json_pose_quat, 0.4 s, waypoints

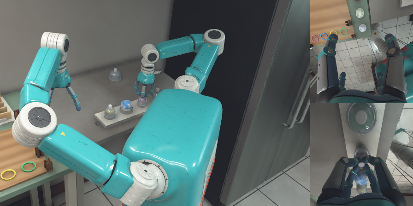R 280 -422 79, 5 4 -100, -21 98 3, 9, tips 0 -10 122, 10 0 122, 0 12 122, -12 0 123. L 412 76 301, 0 0 -100, 0 -100 0, 126, tips 0 73 123, 73 0 123, 0 -73 123, -73 0 123. Base. Camera -163 941 1023, 22 -79 -57, -94 -33 10
{"right": {"position": [0.280, -0.422, 0.079], "rotation": [0.026, -0.106, 0.994, 0.019], "gripper": 0.009, "thumb": [0.000, -0.010, 0.122], "index": [0.010, 0.000, 0.122], "middle": [0.000, 0.012, 0.122], "ring": [-0.012, 0.000, 0.123]}, "left": {"position": [0.412, 0.076, 0.301], "rotation": [0.000, 1.000, 0.000, -0.001], "gripper": 0.126, "thumb": [0.000, 0.073, 0.123], "index": [0.073, 0.000, 0.123], "middle": [0.000, -0.073, 0.123], "ring": [-0.073, 0.000, 0.123]}, "base": [0.000, 0.000, 0.000]}

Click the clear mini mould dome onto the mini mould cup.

{"right": {"position": [0.280, -0.422, 0.075], "rotation": [0.026, -0.107, 0.994, 0.020], "gripper": 0.000, "thumb": [0.000, -0.005, 0.119], "index": [0.002, 0.000, 0.118], "middle": [0.000, 0.003, 0.118], "ring": [-0.003, 0.000, 0.118]}}
